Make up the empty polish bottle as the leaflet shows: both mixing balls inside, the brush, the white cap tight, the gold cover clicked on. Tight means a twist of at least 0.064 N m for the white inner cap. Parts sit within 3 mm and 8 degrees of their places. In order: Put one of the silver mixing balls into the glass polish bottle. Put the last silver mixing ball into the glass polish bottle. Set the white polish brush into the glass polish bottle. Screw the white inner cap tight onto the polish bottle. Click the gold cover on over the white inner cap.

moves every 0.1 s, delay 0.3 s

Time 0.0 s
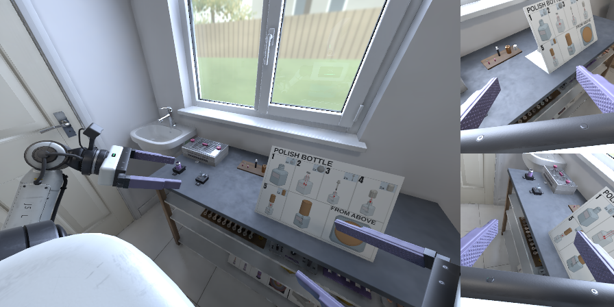C533 R544579288450544575578484561128e582608191 L458576343583545534542492409128e396597264

hold
B504500500
B514500501
B528500502
B541500502
B551500502
B558500503
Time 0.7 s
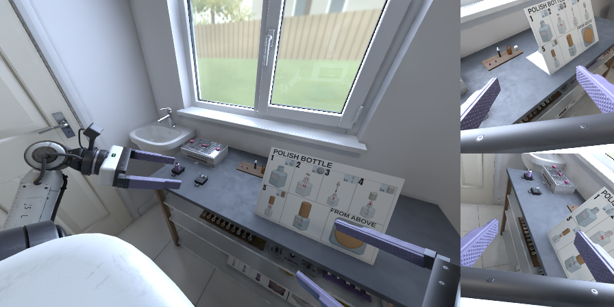C533 R544579288450544575578484561128e583608191 L458576343583544534542492409128e397597265

B561500503
B560500503
B556500503
B549500503
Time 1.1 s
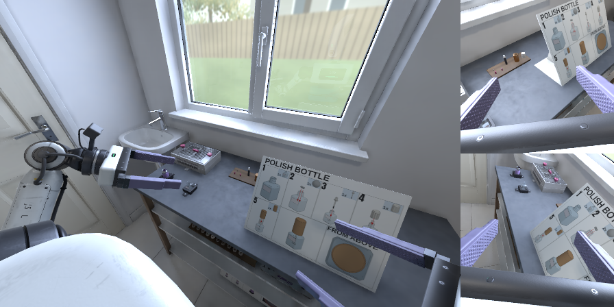C533 R544579288450544575578484561128e582608191 L458576343583545534542492409128e396597264

B539500502
B526501501
B512501501
hold
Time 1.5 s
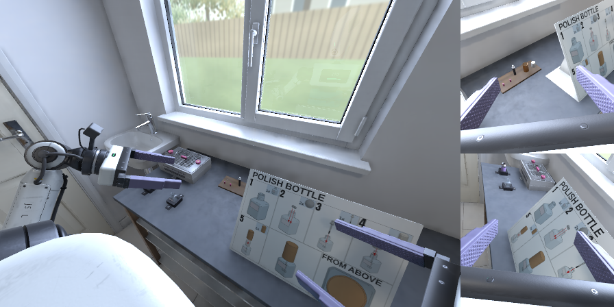C533 R543580288450544575578484561128e582608190 L458577342583545534542492409128e396597264

hold
hold
hold
hold
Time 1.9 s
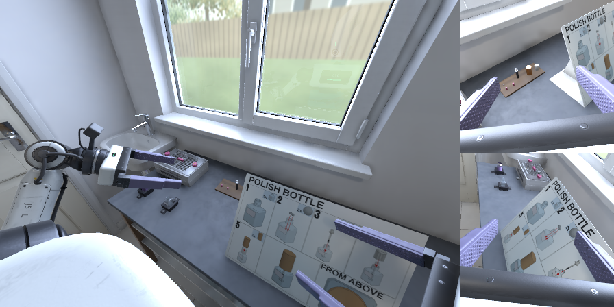C533 R544579288450544575577484561128e582608191 L458576343583545534542492409128e396597265

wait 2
L502500503
L505501509499499501500e494494506
L510504516498499502500e488487511
L514507522497498503500e485482516
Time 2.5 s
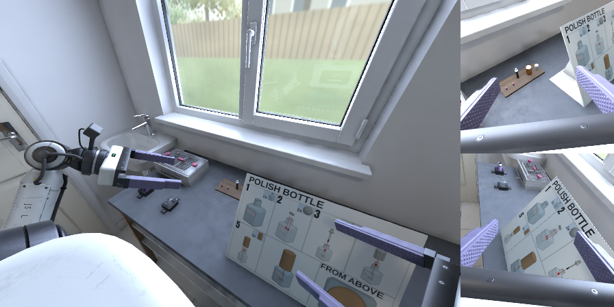C533 R544579288450544575578484561128e582608191 L458576343583545534542492409128e396597265

L518510527496497504500e483477520
L522516530496497505500e482472524
L525522531496497506500e483468527
L526529530497496507500e485465529
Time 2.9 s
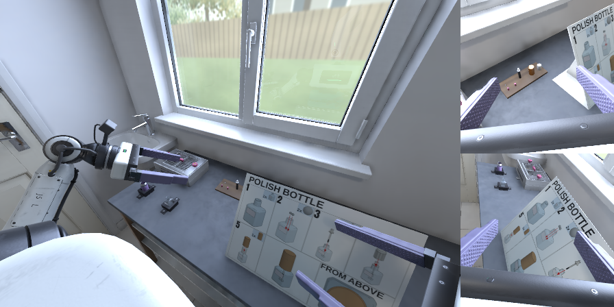C533 R544579288450544575578484561128e582608191 L463579351580549534544490411128e390589272

L524535527498496508500e489464530
L521539523499497509500e493464530
L518540518500498509500e497464530
L513540513500499509500e500467527
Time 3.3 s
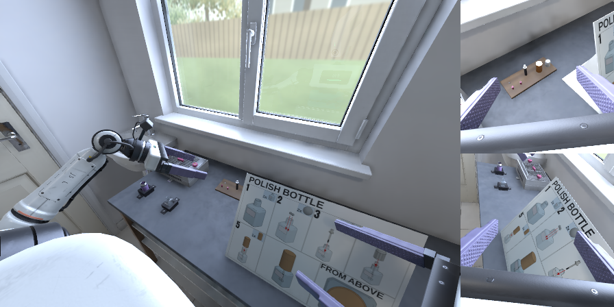C533 R544579288450544575578484561128e582608191 L474589364574559534548490413128e383574285

L508537509501500508500e503471524
L505530506501500507500e503476519
L503523503501500505500e504485514
L501515502501500503500e503492508
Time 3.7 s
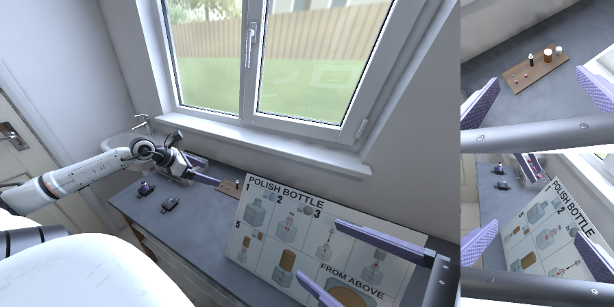C533 R543579288450544575578484561128e582608191 L481607371564568534551496414128e383560297

Le501496503
L500501500
hold
hold
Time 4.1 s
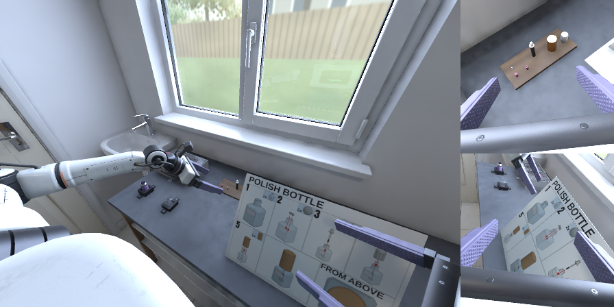C533 R544579288450544575578484561128e582608191 L482616372560572535551500414128e384555301

L500500500500500500460
L500501503501497499460
L502502507503493498460
L506504516504488498500
L509506523504486497460
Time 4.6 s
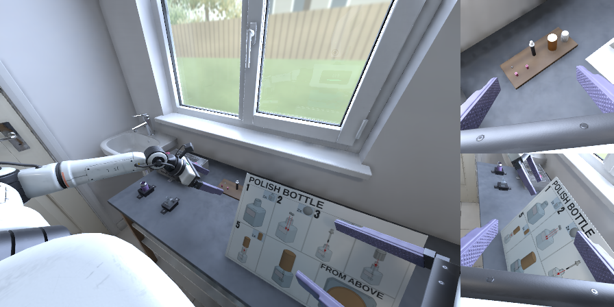C533 R544580288450544575578484561128e582608191 L482616372560572536551500414128e384555301

L508506521503488497460
L504504516502491498460e509495513
L502503514502492499460e507508507
L504504513501493499460e506519503
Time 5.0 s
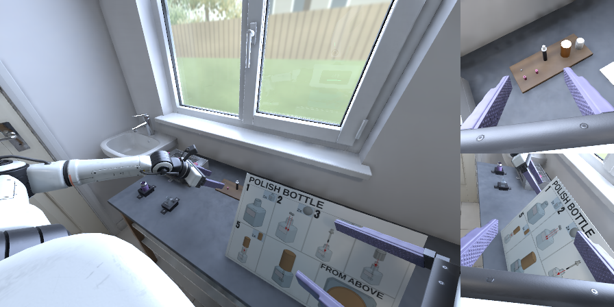C533 R544580288450544575578484561128e582608191 L485618379555567549565502424088e388550308

L505504513501493499477e507526501
L507510520499490500500
L511517530497486501500
L515525532494485502500
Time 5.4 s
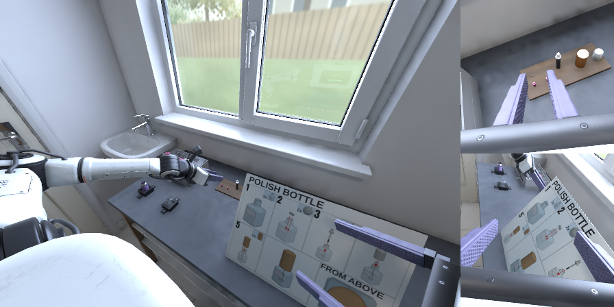C533 R544579288450544575578484561128e582608191 L486620386550565557573503432020e391557310

L515531528493486503500
L510527518493489503500
L504519509495493503500
L500510503497497502500
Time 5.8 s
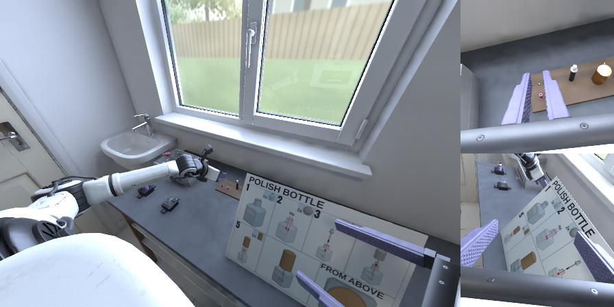C533 R544579288450544575578484561128e582608191 L492628398537570561585500448020e408580313

hold
hold
hold
hold
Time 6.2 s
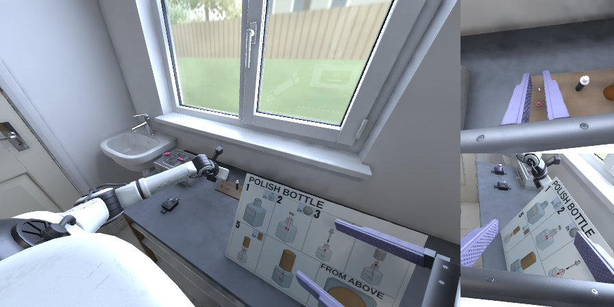C533 R544579288450544575578484561128e582608191 L494635401529575559589500455020e415584315

L500508500500499500500
L499517499
L500519499
L500515500
L500509500
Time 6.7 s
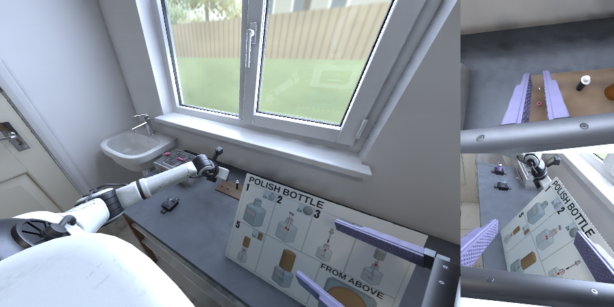C533 R544579288450544575578484561128e582608191 L494637401529575559590500456020e415586314

hold
hold
L500501500500500500480
hold
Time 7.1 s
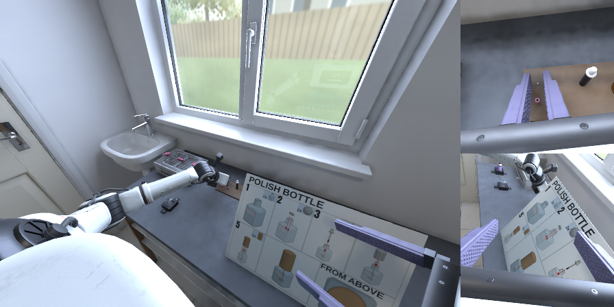C533 R544579288450544575578484561128e582608191 L494643401529575559590500456020e416587314

hold
hold
L499501500
hold
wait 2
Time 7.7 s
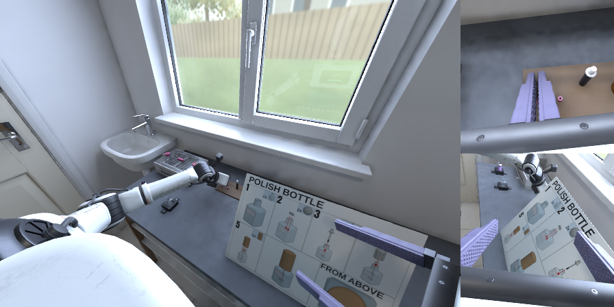C533 R544579288450544575578484561128e582608191 L494643401529575560590500456004e416587313

L498493498499498500500
L494485495498495500500
L483477487497491501500
L472474478496489501500
L465476472496489501500
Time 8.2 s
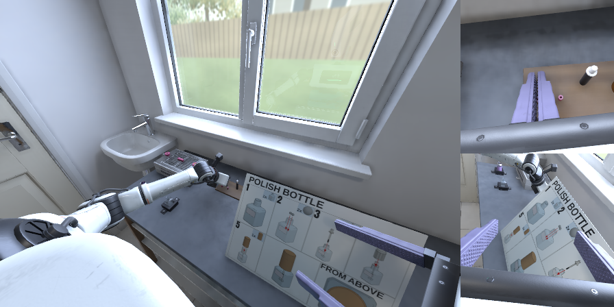C533 R544579288450544575578484561128e582608191 L493641400528575559591500458004e415586313

L461480470496490501500
L459484470496490501500
L459486471496490501500e465456492
L466491476497492501500e472450497
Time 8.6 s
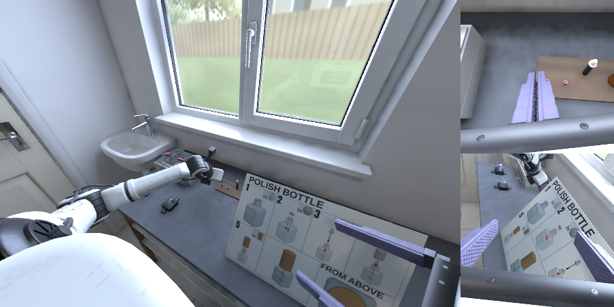C533 R544579288450544575577484561128e582608191 L480630390518579559596499473004e402578310

L475494482498494501500e481455499
L479496485498495501500e487474494
L479496486498495501500e488500484
L471498484497493501500
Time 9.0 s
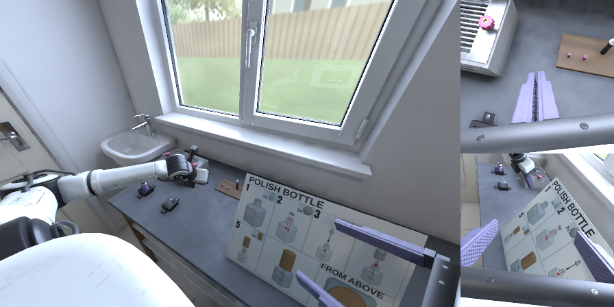C533 R544579288450544575578484561128e582608191 L464625379510581558599499485004e390558308

L464498482497490501500
L468499486498491501500
L480501493499493502500
L491502498
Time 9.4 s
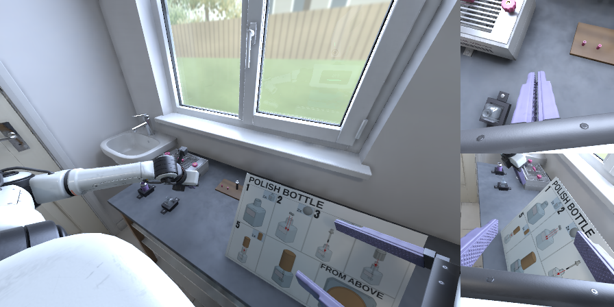C533 R544580288450544575577484561128e582608191 L453624372504583555600499495004e384564297

hold
hold
hold
L492501500
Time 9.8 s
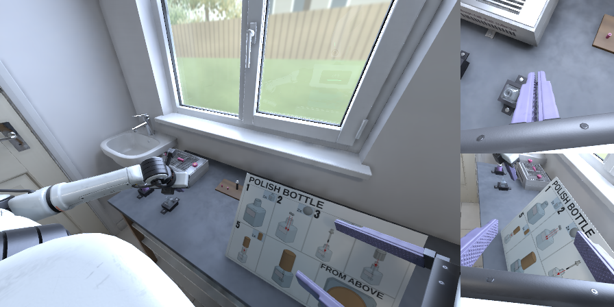C533 R544580288450544575578484561128e582608191 L446624369498584554600500503004e383566293

L483503499
L475505497
L472506497500499500500
L474507497
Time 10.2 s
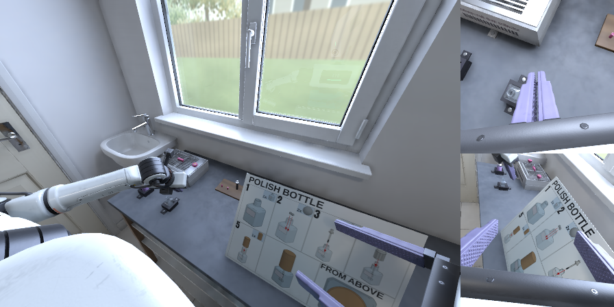C533 R544579288450544575578484561128e582608191 L442625369498584554600500503004e382568289

L479508498
L488508499
L496508500500500500522
hold
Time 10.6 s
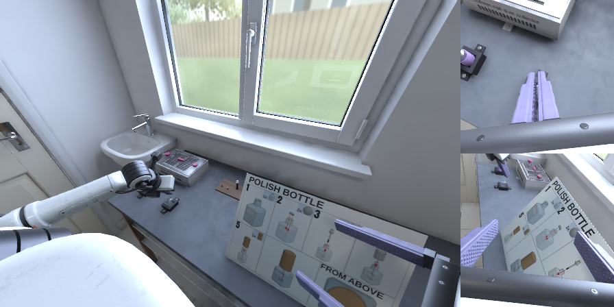C533 R544579288450544575578484561128e582608191 L431628368498584554600500503004e380572278

hold
L500500500
hold
hold
